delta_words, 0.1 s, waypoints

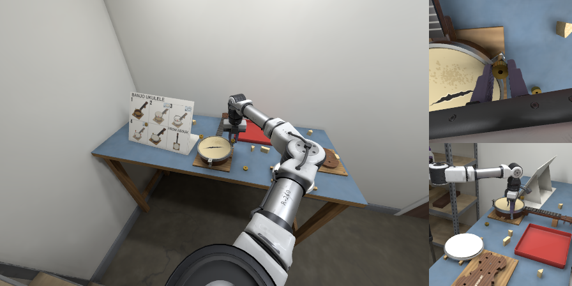R 102 508 600, 0 100 0, 100 0 -6, 22. Base. Camera 599, 0 66 75, 100 0 0

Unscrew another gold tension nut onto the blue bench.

R left 1 down 1 tipaway 0 open 10 B500500500
